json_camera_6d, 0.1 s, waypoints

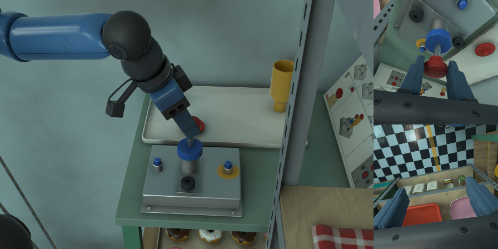R -155 281 486, 1 79 62, 9 -62 78, 94. L 0 -2 849, 42 61 68, -36 -57 74, 38. Base. Camera 682, -1 -79 -62
{"right": {"position": [-0.155, 0.281, 0.486], "rotation": [-0.996, -0.047, 0.075, 0.088, -0.617, 0.782], "gripper": 0.094}, "left": {"position": [0.000, -0.002, 0.849], "rotation": [-0.836, 0.549, 0.022, -0.358, -0.574, 0.736], "gripper": 0.038}, "base": [0.000, 0.000, 0.000]}

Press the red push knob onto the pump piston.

{"right": {"position": [-0.155, 0.281, 0.486], "rotation": [-0.996, -0.047, 0.075, 0.088, -0.617, 0.782], "gripper": 0.094}, "left": {"position": [0.000, 0.005, 0.854], "rotation": [-0.841, 0.541, 0.024, -0.351, -0.578, 0.736], "gripper": 0.028}, "base": [0.000, 0.000, 0.000]}
